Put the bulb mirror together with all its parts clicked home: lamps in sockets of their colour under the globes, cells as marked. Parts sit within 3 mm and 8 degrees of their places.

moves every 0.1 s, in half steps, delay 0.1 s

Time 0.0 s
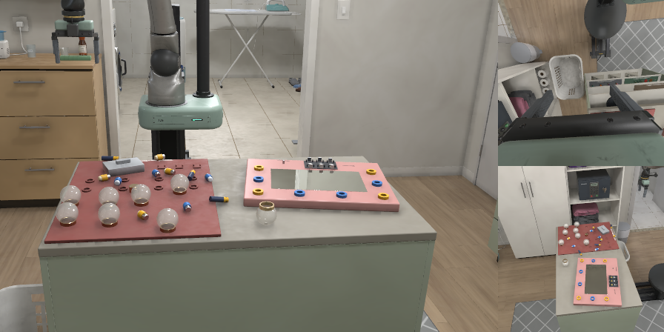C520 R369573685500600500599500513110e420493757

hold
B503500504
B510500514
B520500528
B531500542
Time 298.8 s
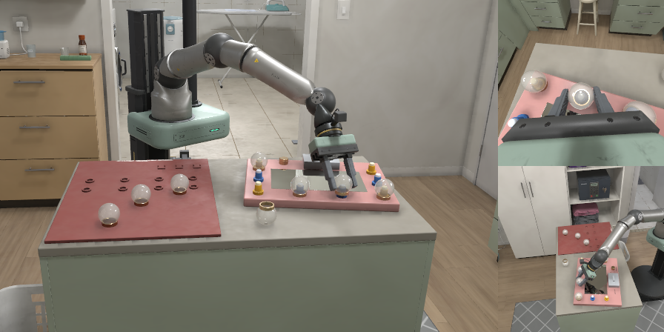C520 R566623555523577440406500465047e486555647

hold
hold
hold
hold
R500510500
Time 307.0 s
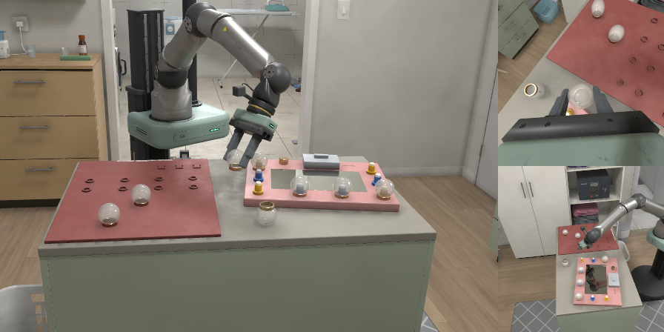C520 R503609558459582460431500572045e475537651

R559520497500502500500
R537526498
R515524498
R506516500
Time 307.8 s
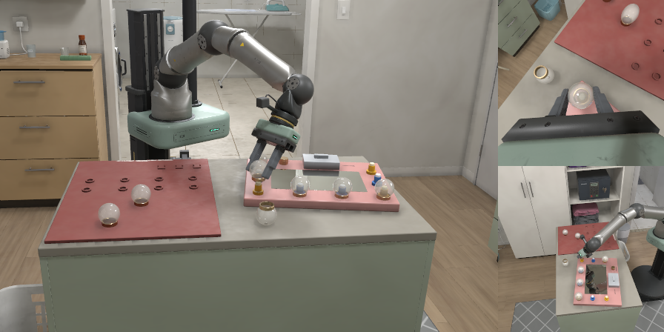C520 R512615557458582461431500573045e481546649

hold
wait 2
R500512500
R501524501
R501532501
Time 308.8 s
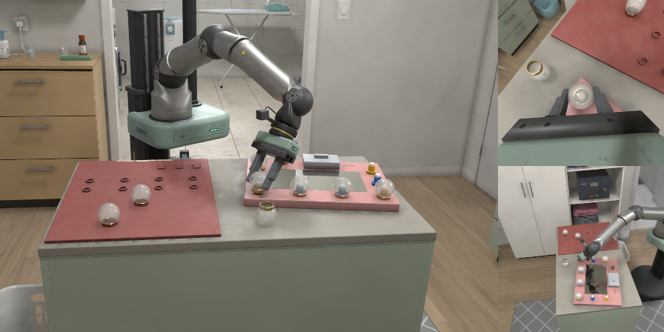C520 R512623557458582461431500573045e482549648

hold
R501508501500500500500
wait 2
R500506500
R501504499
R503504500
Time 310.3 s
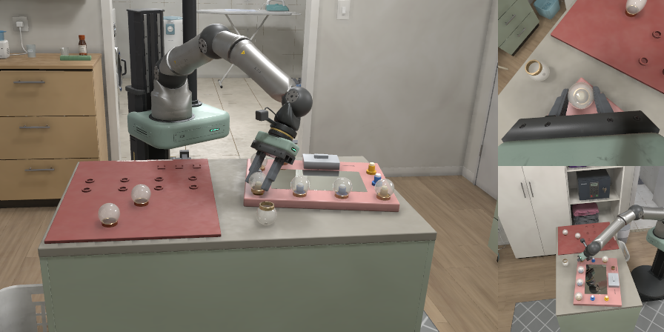C520 R512623557458582461431500573045e482549648

R501504501
hold
hold
hold
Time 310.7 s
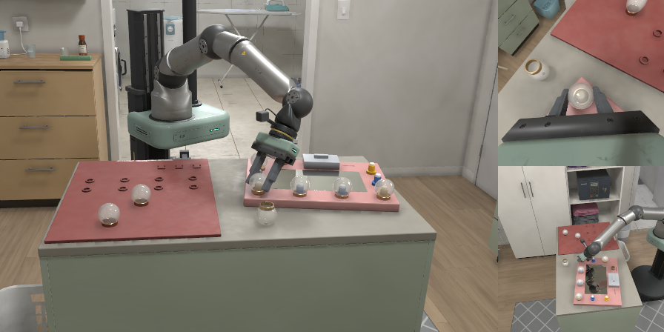C520 R512623557458582460431500573045e482549648

R500508500
R500518500
R500522500
R500526500
hold
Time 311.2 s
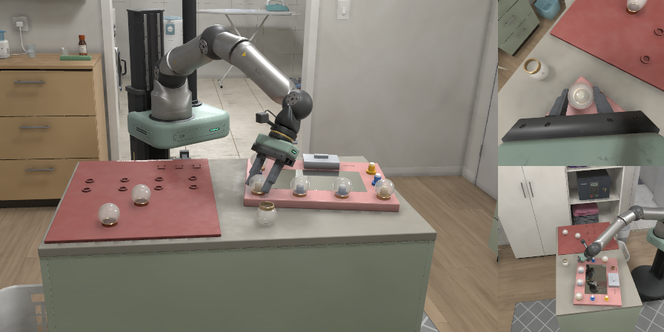C520 R512625558458581459431501573045e483549648

R500524500
R500512500
R500498500
R500496500
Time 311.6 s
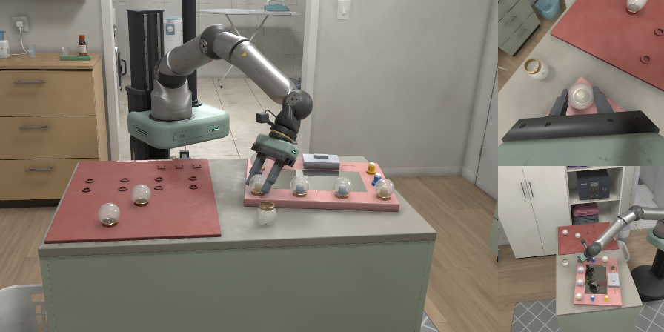C520 R512624558458581460431500573045e483549648

hold
hold
hold
R500486500
R500470500
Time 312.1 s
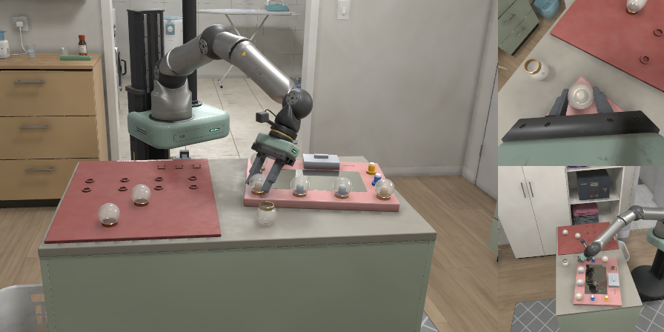C520 R512624558458582460431500573045e482548648

R500454503e489480503
R500446511
R502452540
R506466568
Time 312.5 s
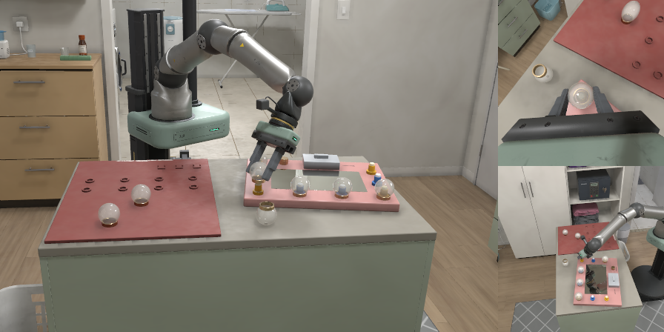C520 R512613560458582460431500573045e480540651

R503484576
R500500571
R499514551
R500522533
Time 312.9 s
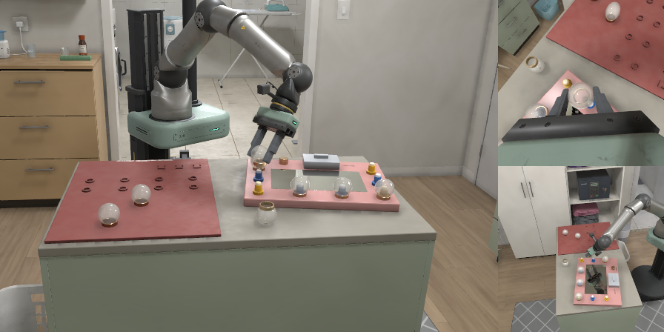C520 R513611575458582460431501573045e478529659

R499524516
R499516504
R500508500
hold
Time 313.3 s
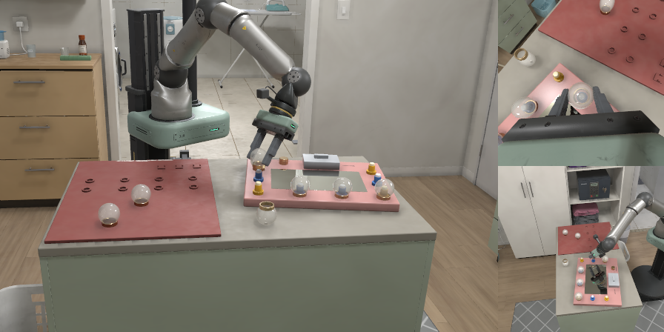C520 R512615578458582460431500573045e479529659

hold
hold
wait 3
R500512500
R500524500
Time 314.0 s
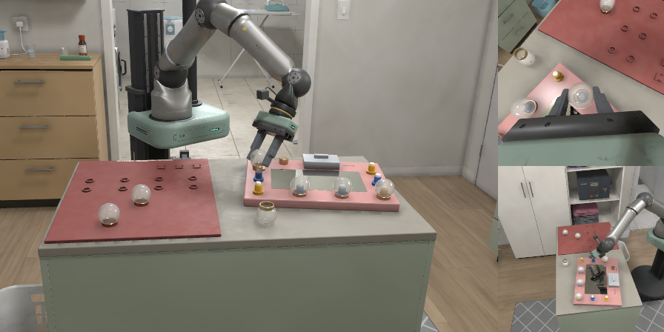C520 R512616578458582460431500573045e479529659

R500532500
R500530500
R500524500
R500516500
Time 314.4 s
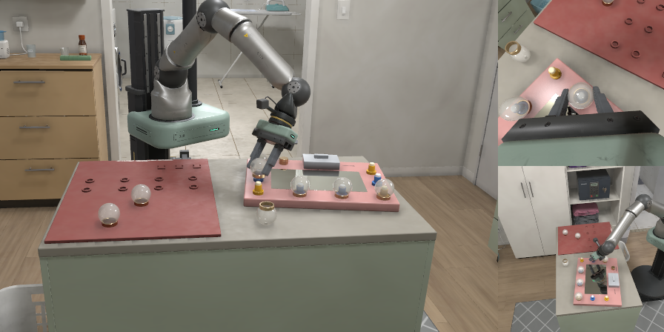C520 R513622578458582460431500573045e480532657

R500508500
hold
hold
R499508499
R499516499
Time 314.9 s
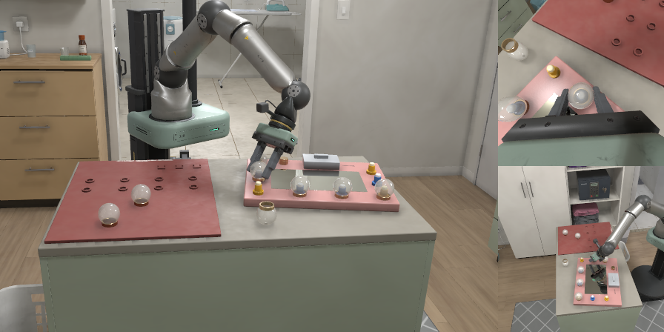C520 R513624578458582460431500573045e480533657

R500520500
R500524500
hold
hold
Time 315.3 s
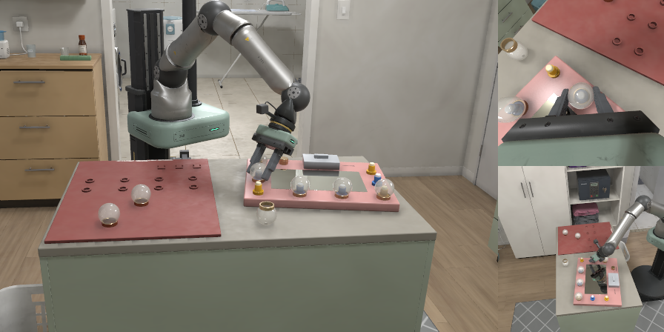C520 R512625578458581459431501573045e481533657

R500512500
R500498500
R500496500
hold
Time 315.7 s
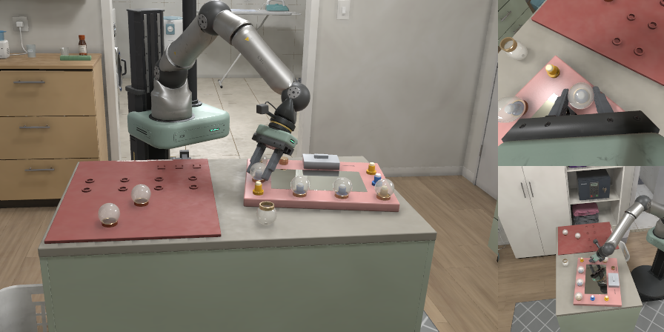C520 R512624578458582460431500573045e481533657

hold
hold
R500482500
R501464501
R508452500500496500500
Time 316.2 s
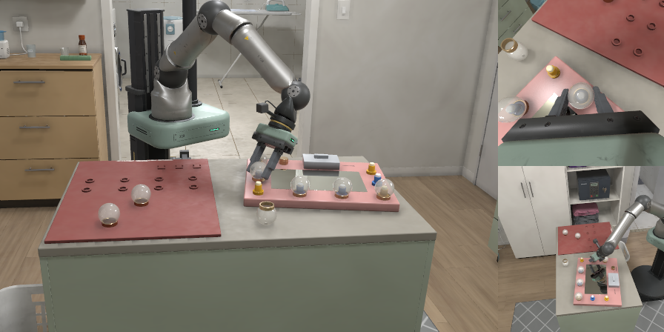C520 R513621578458582460431500573045e480531658

R524450495503488500500
R558456488506472497500
R588468484510458495500
R605478483510450495500
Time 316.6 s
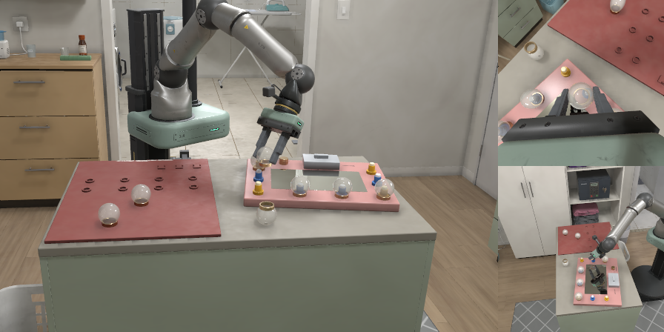C520 R522611577466584457421499561045e480531659

R611486485505446494500
R613492490503444494500e518534487
R616494492501444496500
R616498495500446497500
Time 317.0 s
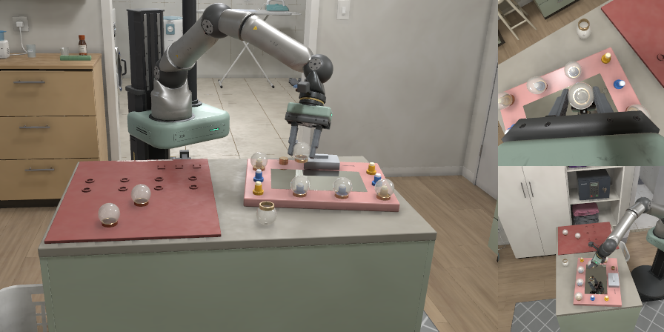C520 R546608574487587452403499524045e485539656

R617500499497446497500
R615504502496446496500
R613506504493446496500
R608510507490450496500
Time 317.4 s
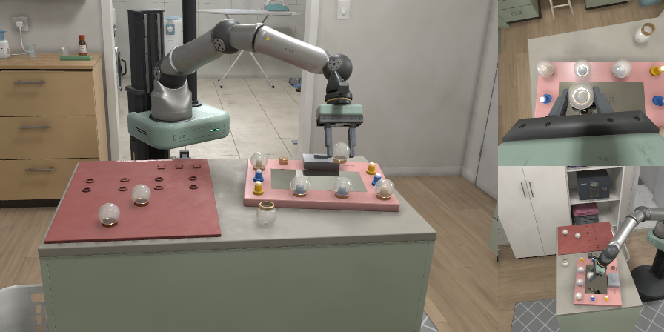C520 R569608574506586450401501489045e492547655

R597516510490456496500
R574520508491466498500
R551524506493478499500
R528524504496488499500
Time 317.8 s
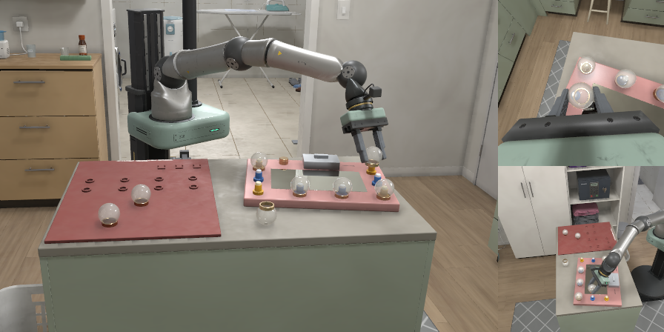C520 R590612575525583449411500455045e502561657

R510518501
R500510500
hold
hold
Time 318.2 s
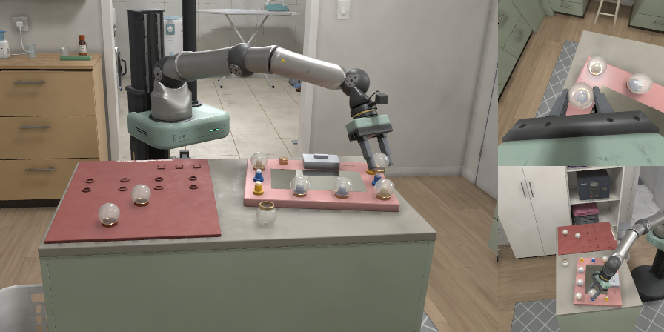C520 R592615576527582449412500452045e502563657

hold
R500502500
hold
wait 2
R500512500
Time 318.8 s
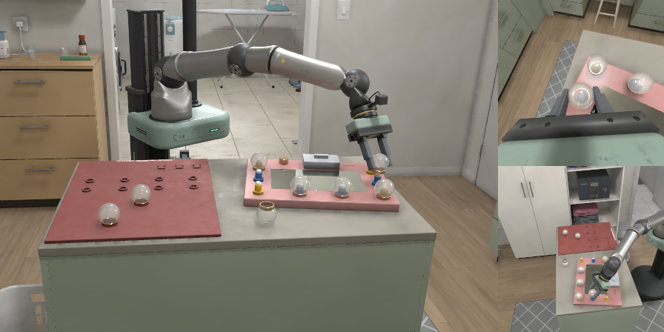C520 R592615576527582449412500452045e502563657

R500524500
R500530500
R500528500
R500522500
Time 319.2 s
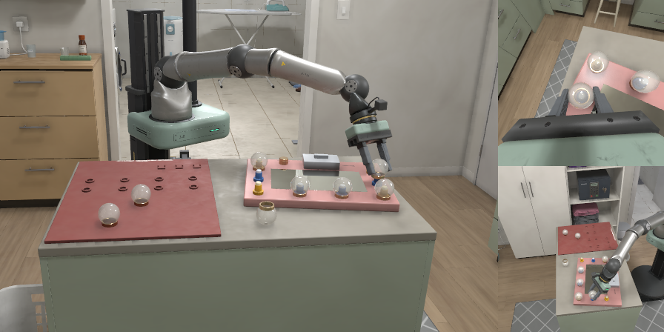C520 R592621576527582449412500452045e502564657

R500516500
R499508499
hold
hold
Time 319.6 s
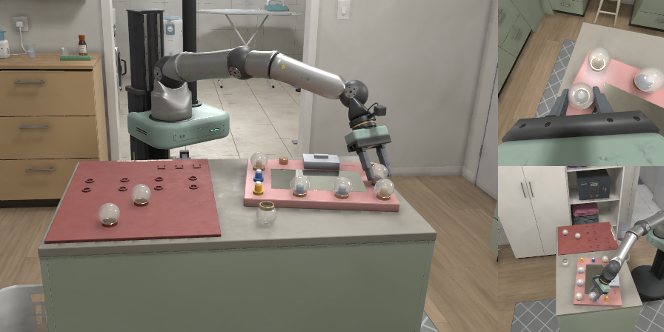C520 R592623576528581449412500452045e502565656

R499506499
R500504497
R501504499
R503502503
R502498504
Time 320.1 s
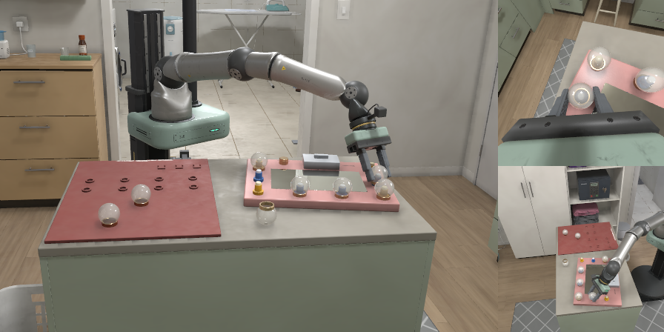C520 R592623576527582449412500452045e502565656

R497498503
R496498502
R496498499
R497498497
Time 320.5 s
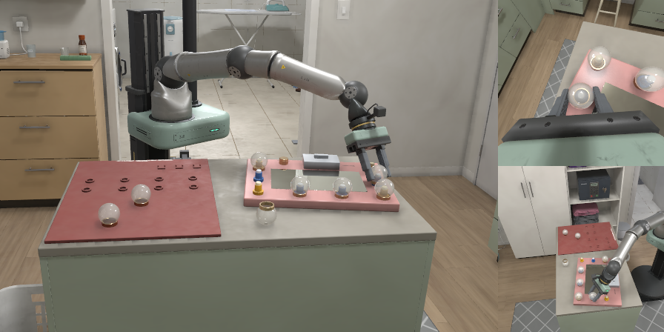C520 R592623576528582449412500452045e502564656

R500498497
R501502499
R501504501
hold
